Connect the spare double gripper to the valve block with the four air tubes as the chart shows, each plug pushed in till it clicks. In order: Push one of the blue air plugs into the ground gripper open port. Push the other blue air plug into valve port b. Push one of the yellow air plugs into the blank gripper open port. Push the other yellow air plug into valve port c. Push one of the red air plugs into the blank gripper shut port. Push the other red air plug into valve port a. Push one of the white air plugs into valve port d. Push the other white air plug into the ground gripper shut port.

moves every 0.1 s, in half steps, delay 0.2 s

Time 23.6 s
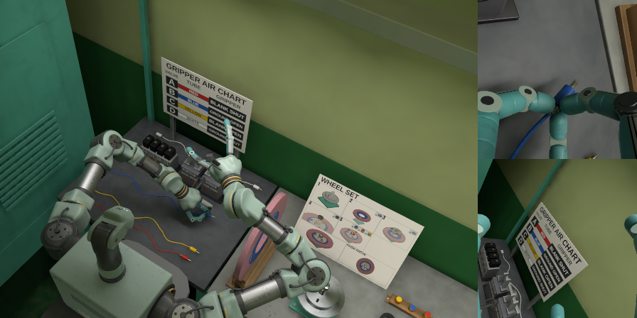C549 R509759484470507595594487530142t500418647i571541647m429541647e578789395 L505894508564576491575435485008t500512632i511495632m489495633e420796509

L490494508501478497500e500500500
L488496507502478499500
L486494507503472497500
L483494513502458493500e496506501
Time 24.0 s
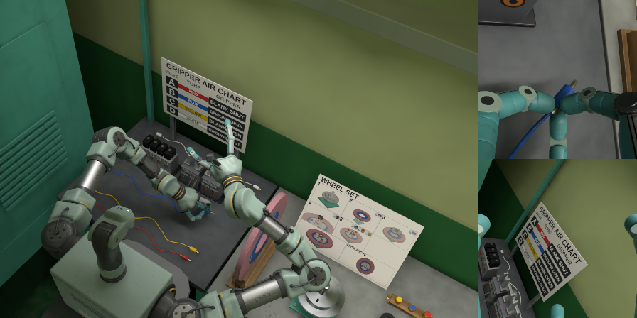C549 R509760484470507595594487531142t500418647i571541647m429541647e578789395 L504894510567574500574433496008t500512632i511495632m489494633e420794509

L478492517503444490500e487518505
L473494521503434490500e471534509
L472494521503432490500e469548509
L470496524503430490500e471566509
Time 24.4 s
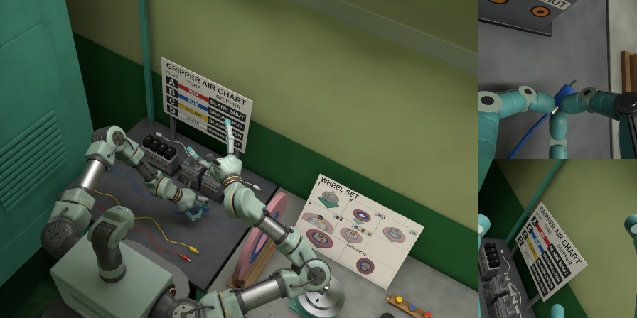C549 R509760484470507595594487531142t500418647i571541647m429541647e578789395 L502893512567572517571431512008t500512632i511495632m489494633e419795510

L473492525503430490500i491501494m509502494e472574506
L476496526503430490500e477586502
L478500527504432492500t500499500i491502494e486594497
L485502533504436492500t500499499i490502493m510502493e504580492
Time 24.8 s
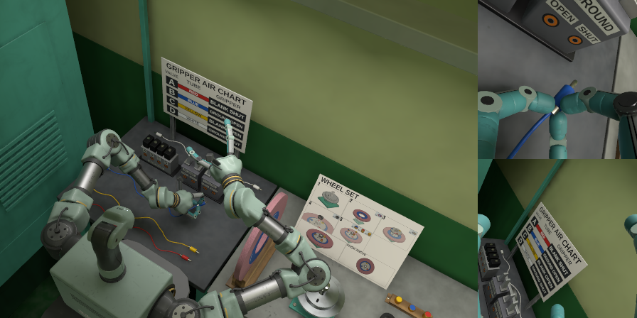C549 R509760484470507595594487531142t500418647i571541647m429541647e578789395 L498892517560568543557427537008t500512632i511495632m489494633e413806511

L490508536504446492500i491502494m509502494e522558490
L498516535504460494500t500501500i492501495m508501495
L504514528503476497500
hold
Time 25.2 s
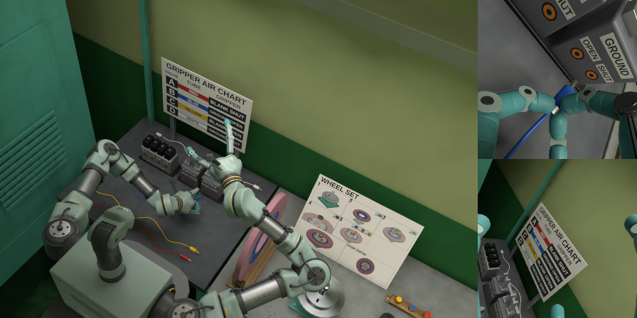C549 R509760484470507595594487531142t500418647i571541647m429541647e578789395 L495893523544565561539424553008t500512632i511495632m489495632e415817509

hold
hold
Lt500497498i495502497m506502497
hold
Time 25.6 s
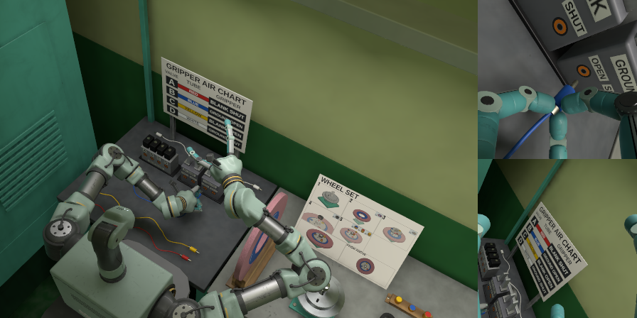C549 R509760484470507595594487531142t500418647i571541647m429541647e578789395 L495895526540564565534423555009t500513632i511495632m489495632e417818509

L500498500m506502496
L505498507496498501500t500499499i494502496
L509496514491496503500
L513494519
L513492519
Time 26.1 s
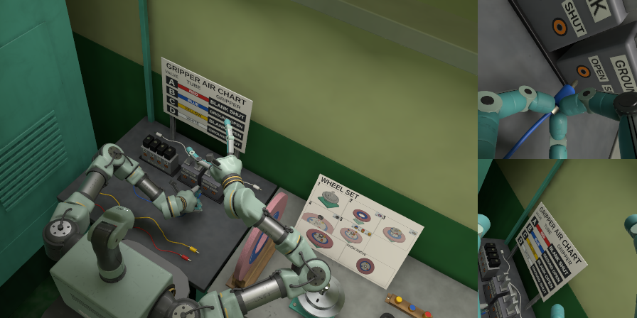C549 R509760484470507595594487531142t500418647i571541647m429541647e578789395 L496895527539565565534424555008t500511631i511495633m489495633e417817509

L510494515498498501500
L509494514t500500501
L507496514
L507496512
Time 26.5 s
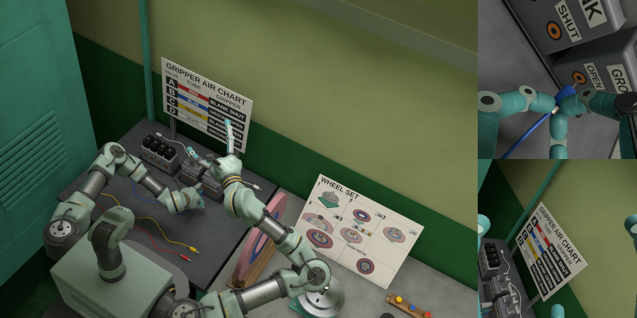C549 R509760484470507595594487531142t500418647i571541647m429541647e578789395 L498895530538568563534426558008t500511631i511495632m489495632e419816509

Li493501496
L501496504
Li492502495m507502495
Lt500499499i492503494m508503494
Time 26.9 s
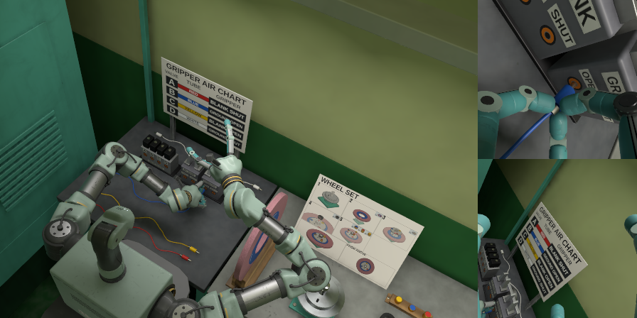C549 R509760484470507595594487531142t500418647i571541647m429541647e578789395 L499895532537568563534427559008t500512631i511495632m489495632e420816509

Lt500498499i491503494m509503494
hold
L501496504i490504493m510504493
L503494509
L507494514
L509494518
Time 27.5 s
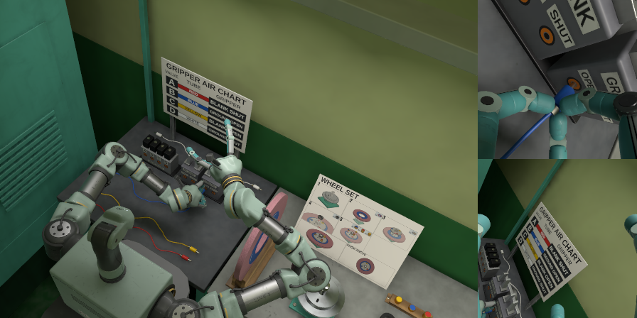C549 R509760484470507595594487531142t500418647i571541647m429541647e578789395 L499895532537568563534427559008t500511631i511495632m489494632e420816509

L511494519
L511492519
L510492522
L510492522
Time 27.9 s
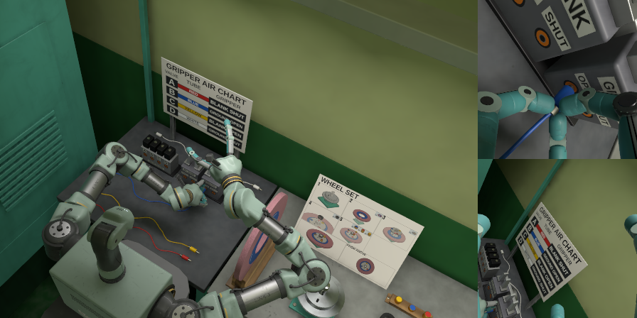C549 R509760484470507595594487531142t500418647i571541647m429541647e578789395 L500895533537568563534427559008t500511631i511494632m489494632e421815509

L507492519
L500494506t500498498i491506494m509506494
L494496496
L492498490
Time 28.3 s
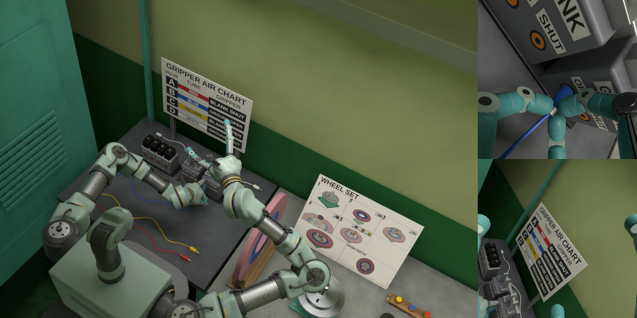C549 R509760484470507595594487531142t500418647i571541647m429541647e578789395 L501894535537569563535427559008t500510630i511493632m489493632e421815508

L489498487
hold
Lt500498499i491503494m509503494
Lm510503493
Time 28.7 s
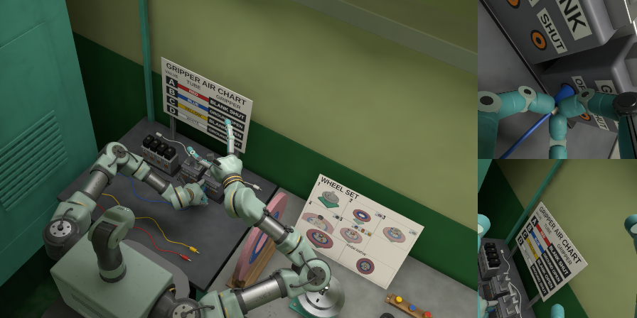C549 R510760484470507595594487531142t500418647i571541647m429541647e578789395 L500895534537568563534426558007t500510630i511495632m489495632e420816509

hold
L495496491
Li491503494m509503494
hold
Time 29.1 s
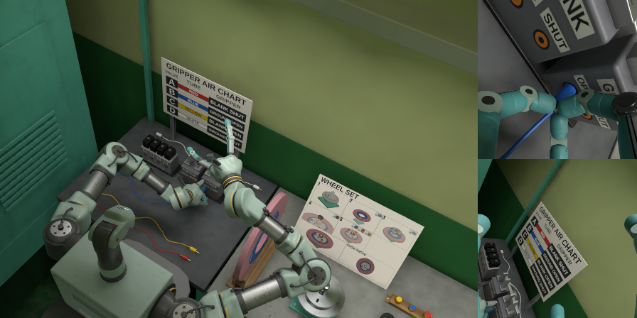C549 R509760484470507595594487531142t500418647i571541647m429541647e578789395 L500895534537568564534426558005t500508629i511496632m489496632e420816509

hold
L495496493i494502495m507502495
L495494491i498501498m503501498
L494492489t500501500i501499500m499499500
L491488488t500502500i502499500m498499500
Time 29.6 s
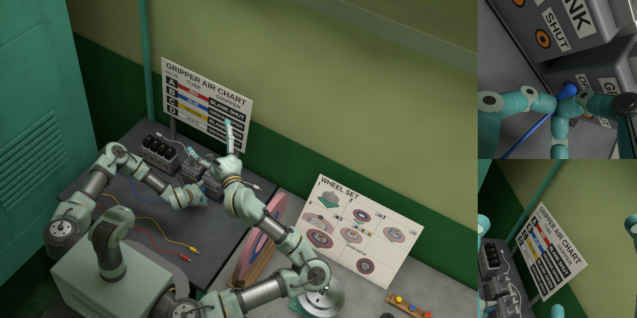C549 R509760484470507595594487531142t500418647i571541647m429541647e578789395 L500895533537568563534426558005t500508629i510496632m489496633e420816509

L487480481t500504500i503498500m496498500
L481474473t500510502i508494500m492494500
L478468463t500510503
L475466462t500505503i503497500m498497500
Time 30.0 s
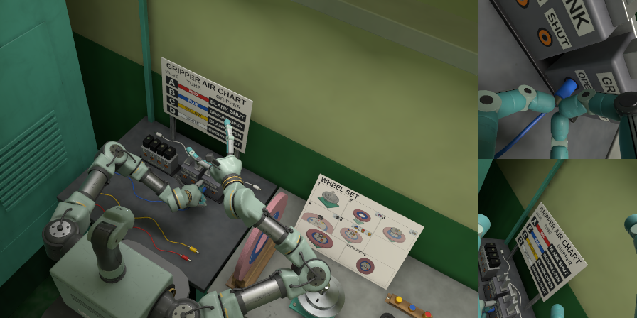C549 R509760484470507595594487531142t500418647i571541647m429541647e578789395 L498892531538568563534426558013t500513629i514494632m485494632e419814509

L480472469t500510502i507495500m494495500
L488478479t500515504i513492505m487492505
L493486488t500517508i516490510m484490510
L495490491t500512508
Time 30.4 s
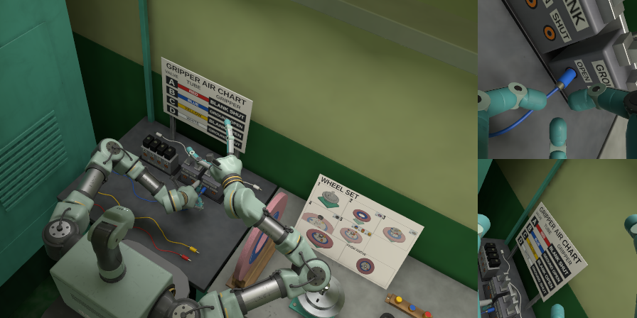C549 R509760484470507595594487531142t500418647i571541647m429541647e578789395 L495888526538568563534426558035t500526633i522488633m478488633e416812510

L495492493
L493490492t500504503
L492488490t500502501
L491486488
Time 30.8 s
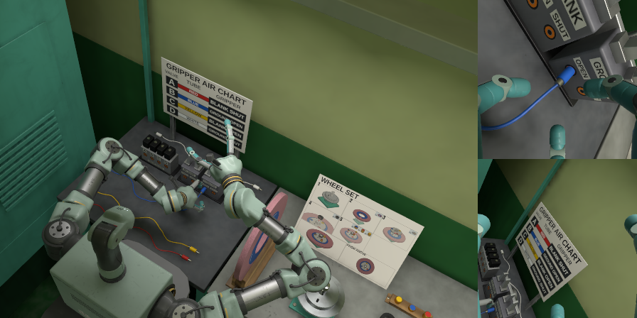C549 R509760484470507595594487531142t500418647i571541647m429541647e578789395 L495887525537568563534426558062t500538642i534480642m466480642e416811510

L491484486t500499499
L489480483t500501500
L487474475
L483468470e498478501
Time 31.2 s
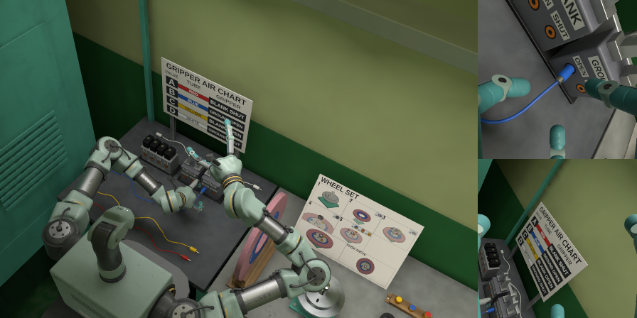C549 R509760484470507595594487531142t500418647i571541647m429541647e578789395 L493885523537568563534426558063t500539642i534480642m466480642e415810510

L480460465e499472503
L478458463
L478464463
L480466469
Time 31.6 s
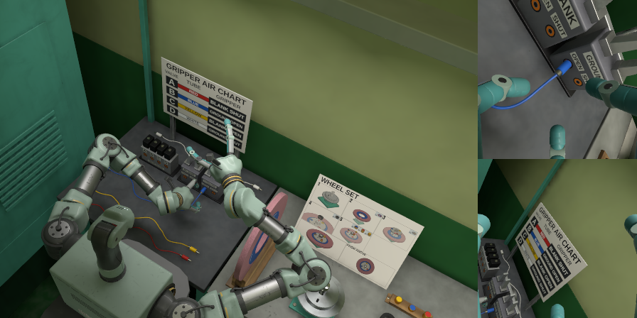C549 R509760484470507595594487531142t500418647i571541647m429541647e578789395 L491879518538568563534426558063t500540642i534480642m466480642e414806511

L486474480
hold
hold
hold
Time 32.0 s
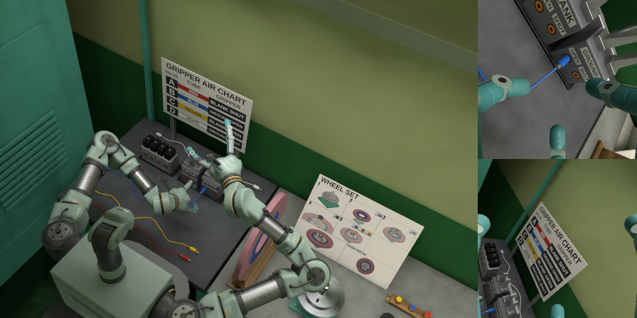C549 R509760484470507595594487531142t500418647i571541647m429541647e578789395 L488875514538568563534426558063t500540642i534480642m466480642e414804511

L499498498
hold
L493500503500496500500t500495496i493504490m507504490
L480502510498490501500t500487490i490506490m510506490
L455508523498476501500t500488491i491505492m509505492
L427516540496462500500t500493495i492505498m509505498
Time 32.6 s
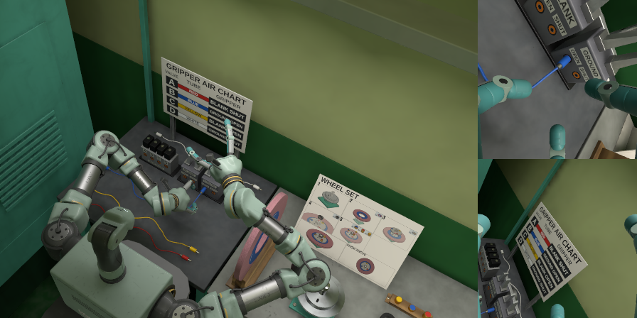C549 R509760484470507595594487531142t500418647i571541647m429541647e578789395 L487876514536568564533427559050t500534638i528484635m472484635e413804511

L403522555495448498500i495503500m505503500
L388526565493438498500t500498500i496503500m505503500
L379528571493434498500t500495500
L375528572493432498500t500501500i496502499m503502499
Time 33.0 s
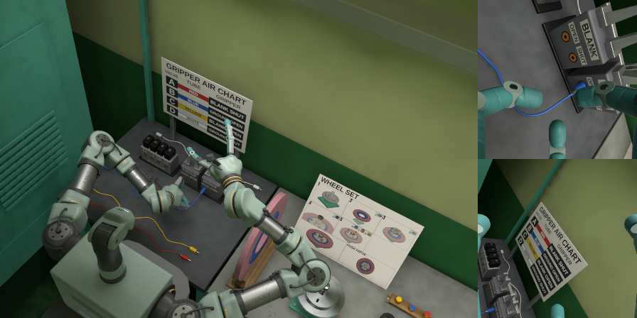C549 R509760484470507595594487531142t500418647i571541647m429541647e578789395 L474879522520570569517428568034t500527633i521488633m480488633e407805511

L375528572493432498500t500499498i494503497m506503497
L375528572493432498500t500499499i499500499m501501499
L377528571493432498500t500495498i497502498m503502498
L376528574493432498500t500497501i503498502m497498502
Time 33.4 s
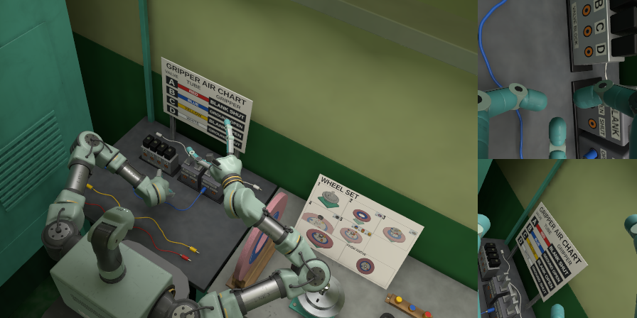C549 R509760484470507595594487531142t500418647i571541647m429541647e578789395 L453884534495573569490431572025t500525632i516491631m484491631e397807511

L376528574493432498500m497498501e464504496
L376526574493432498500e466506495
L376526574493432498500
L376526574493432498500
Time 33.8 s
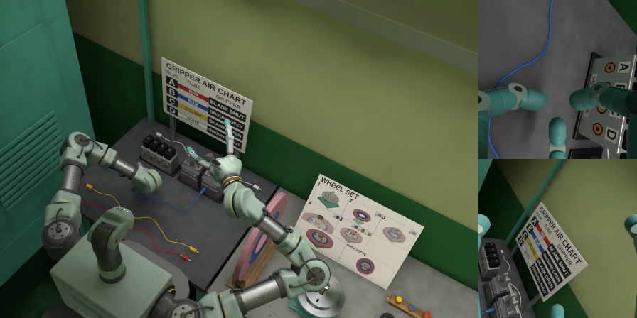C549 R509760484470507595594487531142t500418647i571541647m429541647e578789395 L432889546471575559462434565027t500522633i519489633m481489632e390808511

L380526572493434498500
L385524568493438498500
L405520559496448500500
L428514542497462499500
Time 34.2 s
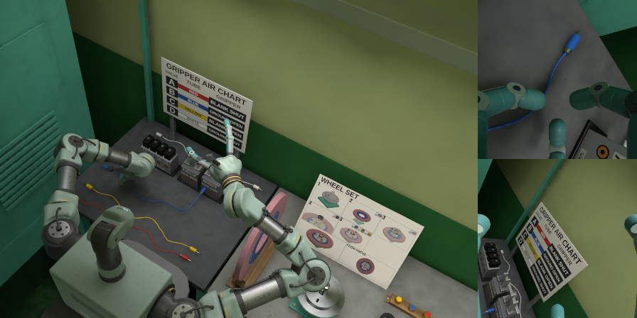C549 R509760484470507595594487531142t500418647i571541647m429541647e578789395 L412894558452578541440437550028t500522633i519489633m481489632e385810510

L456508525500476500500
L478502510500488500500
L491498503
hold
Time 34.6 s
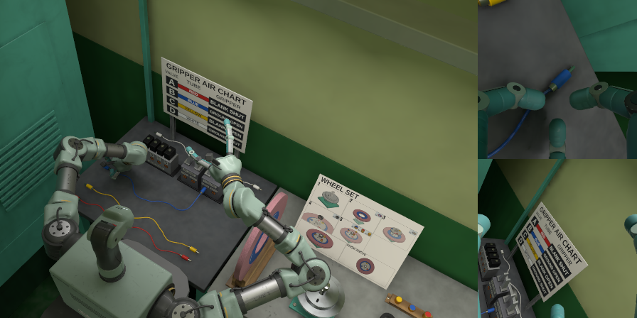C549 R509760484470507595594487531142t500418647i571541647m429541647e578789395 L402897564446578531432438539028t500522633i519489633m481489632e385813510

hold
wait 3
L496506500
L488516502
L479532508
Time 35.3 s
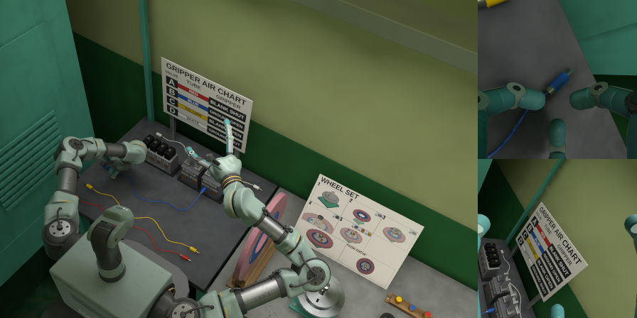C549 R509760484470507595594487531142t500418647i571541647m429541647e578789395 L402897564446578530432438539028t500522633i519489633m481489632e386813510

L474540512499500498500
L474538512
L481528507t500495500i496502500m503502500
L488518502i495503500m504502500
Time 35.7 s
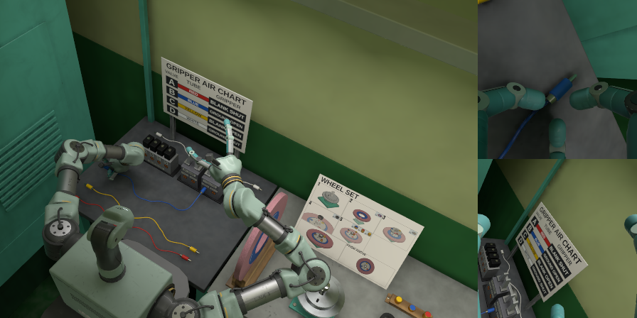C549 R509760484470507595594487531142t500418647i571541647m429541647e578789395 L398903566446579530431438539028t500522633i519489633m481489632e386817509

L496510500502502499500t500495500m504502500
Lt500496500i495503500m504502500
L500502496t500496500i495503500m504502500
L499502496t500496500i495502500m504502500
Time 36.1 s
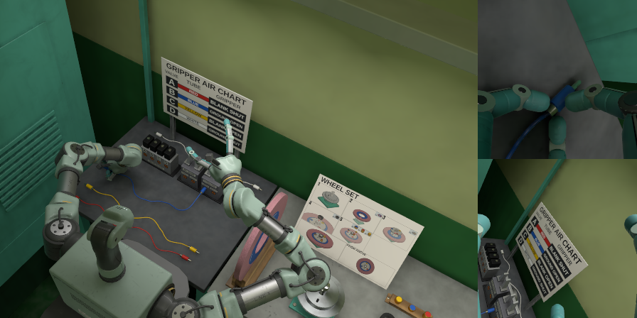C549 R509760484470507595594487531142t500418647i571541647m429541647e578789395 L397905567447579530431439539017t500516633i514492633m485492632e385819509

Lt500501500i495502500m504502501
Li499500500m504502501
Lm504502500
Lt500497499i496501497m502501498
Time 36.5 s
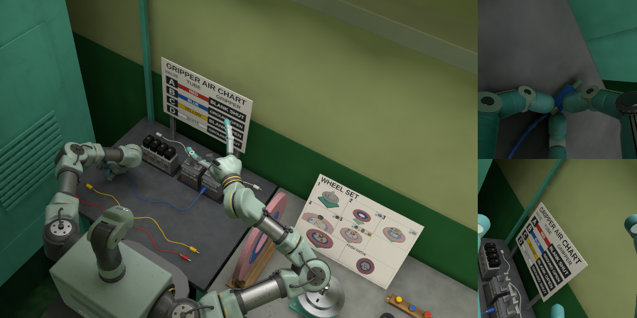C549 R509760484470507595594487531142t500418647i571541647m429541647e578789395 L397906566447579531431439539011t500516633i511495634m489494633e385819509

Lt500495498i494502496m504501496
hold
Lt500496498
L499492498m504502497
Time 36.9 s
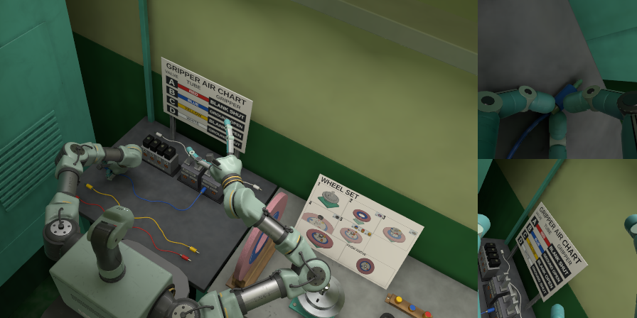C549 R509760484470507595594487531142t500418647i571541647m429541647e578789395 L397906566447579531431438539010t500514632i511495633m489494633e385819509

L499476498
L505456496500508500500
L516436492503524501500t500499500i493502496m506502496
L529436485507540502500e463454499
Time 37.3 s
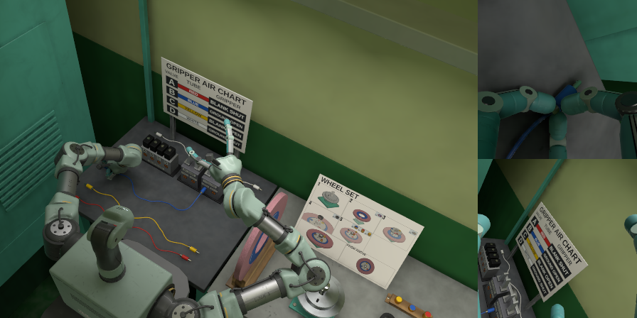C549 R509760484470507595594487531142t500418647i571541647m429541647e578789395 L397903567447579531432439539008t500512631i510495633m489495632e384818509

L538448482510554503500
L544466481510560503500
L547478483508562504500
L547486483510564503500
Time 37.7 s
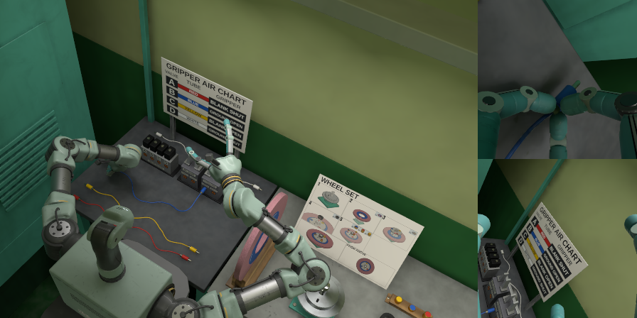C549 R509760484470507595594487531142t500418647i571541647m429541647e578789395 L403895565456577547444436553008t500512631i510495633m489495632e377811508

L547490483509564501500i493501496m507502495
L546492481509566501500
L545492483509564501500
L545492483510564503500
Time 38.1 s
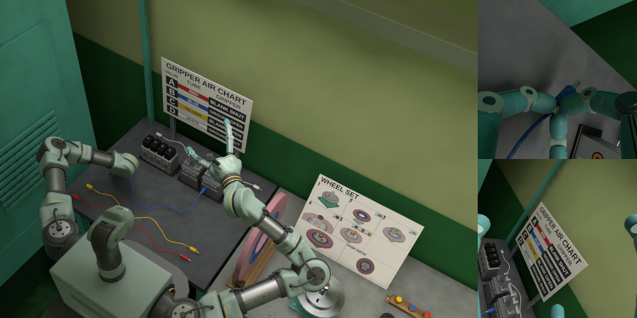C549 R509760484470507595594487531142t500418647i571541647m429541647e578789395 L411893563475574563467433566008t500512631i510495633m489495632e370811506

L545492483510564503500t500500501
L545492483510566503500
L546494485510566503500
L546494485509566501500i492501495m508502494e472496487
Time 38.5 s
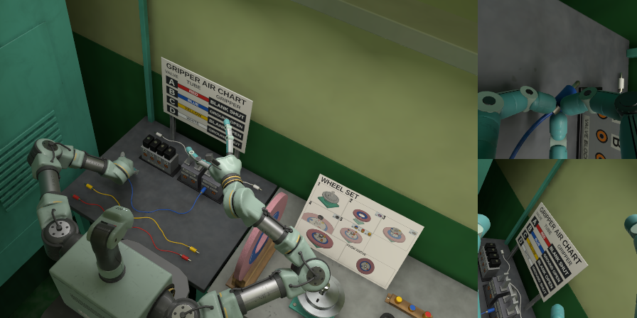C549 R509760484470507595594487531142t500418647i571541647m429541647e578789395 L419892561498570571493429570008t500512631i510495633m489495632e364811503

L546494487509564501500t500499499i491501494m509502493e479494491
L548496491509564501500t500498499i490502494m510502493
L551502498509560501500
L545510507507550502500t500499500i491501495m509502494
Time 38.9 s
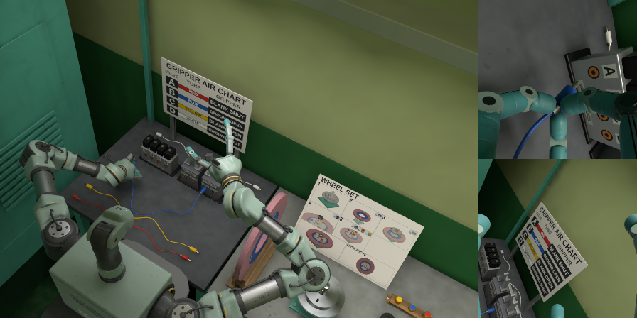C549 R509760484470507595594487531142t500418647i571541647m429541647e578789395 L428892560523567571518426564008t500512631i510495633m489495632e360810501

L538516516504534500500t500501501i492500496m508501495
L527514516503520501500
Li492501495m508502495
hold
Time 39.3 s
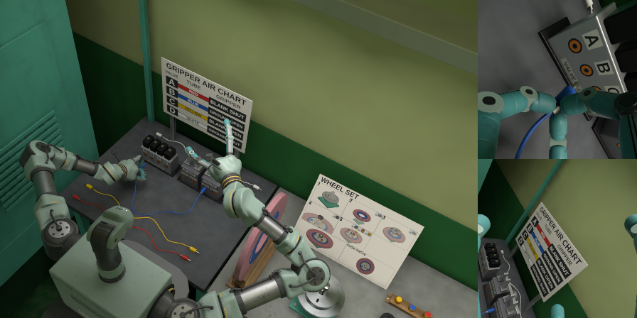C549 R509760484470507595594487531142t500418647i571541647m429541647e578789395 L434895562539565566533424556008t500512632i510495633m489494632e361811502

hold
hold
L507496508498492501500i492500495
L513496519494488502500e533498515
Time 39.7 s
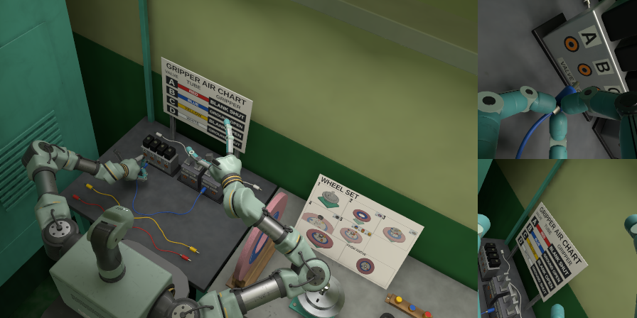C549 R509760484470507595594487531142t500418647i571541647m429541647e578789395 L435895562540565565534424555008t500513632i510495633m489494632e362812502

L520496525495488504500e538502516
L517496522
L513496517499496503500
L509496514
